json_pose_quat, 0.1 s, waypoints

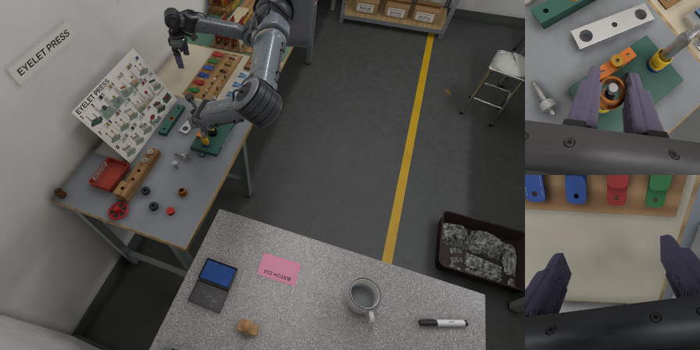R 516 -138 935, 0 0 -100, 0 100 0, 94. L 329 297 976, 36 -61 -71, -86 -52 0, 26. Base. Camera -63 1172 1919, 9 -55 -83, -99 -12 -4
{"right": {"position": [0.516, -0.138, 0.935], "rotation": [0.000, 0.000, 1.000, 0.000], "gripper": 0.094}, "left": {"position": [0.329, 0.297, 0.976], "rotation": [0.189, 0.805, -0.453, 0.332], "gripper": 0.026}, "base": [0.000, 0.000, 0.000]}

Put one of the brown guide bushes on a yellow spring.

{"right": {"position": [0.517, -0.138, 0.936]}, "left": {"position": [0.329, 0.296, 0.969], "rotation": [0.186, 0.804, -0.457, 0.332], "gripper": 0.018}}
